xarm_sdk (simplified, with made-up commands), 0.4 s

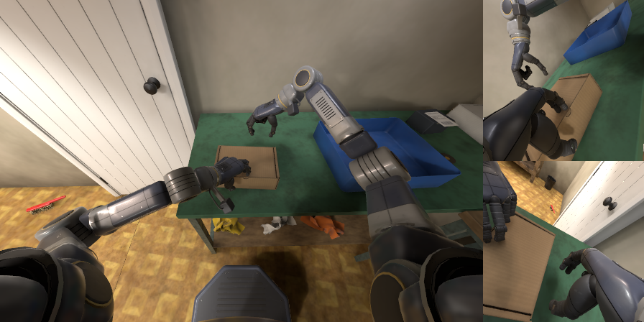R 603 -79 137, 0 0 -100, 25 97 0, 57, tips 15 11 124, 24 83 125, 7 83 125, -10 40 66, -22 39 60. L 421 7 79, 24 -21 -95, -71 63 -32, 56, tips 14 -11 124, 24 -80 125, 6 -84 125, -10 -40 66, -22 -39 59. Base. Head 0 50. Camera 110 1 553, 64 0 -77, 0 -100 0
right.set_servo_cartesian([603.4, -79.4, 136.6, -179.9, 0.2, 165.6])
right.set_gripper_position(506)
right.move_thumb(15.3, 10.7, 124.3)
right.move_index(23.9, 82.8, 125.2)
right.move_middle(6.8, 82.8, 125.1)
right.move_ring(-9.7, 39.8, 66.4)
right.move_little(-21.7, 39.1, 59.8)
left.set_servo_cartesian([421.0, 6.8, 79.3, -161.6, -0.1, -131.4])
left.set_gripper_position(494)
left.move_thumb(14.3, -11.1, 123.9)
left.move_index(23.5, -80.1, 125.3)
left.move_middle(5.8, -83.7, 124.8)
left.move_ring(-10.3, -40.4, 66.2)
left.move_little(-21.6, -38.5, 59.3)
base.move(0.0, 0.0, 0.0)
head.move(0.0, 50.0)

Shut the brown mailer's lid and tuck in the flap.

right.set_servo_cartesian([570.1, -164.8, 153.6, -181.1, 0.3, 152.3])
right.set_gripper_position(509)
right.move_thumb(15.0, 10.3, 124.3)
right.move_middle(6.8, 82.8, 125.0)
right.move_ring(-9.7, 39.8, 66.5)
right.move_little(-21.4, 39.7, 59.5)
left.set_servo_cartesian([420.9, 6.0, 77.0, -162.0, -0.2, -131.4])
left.move_thumb(14.4, -11.0, 123.9)
left.move_index(23.5, -82.1, 125.3)
left.move_middle(5.9, -81.6, 124.8)
left.move_ring(-10.0, -40.1, 65.5)
left.move_little(-21.3, -38.5, 59.2)
base.move(0.0, -0.1, 0.0)
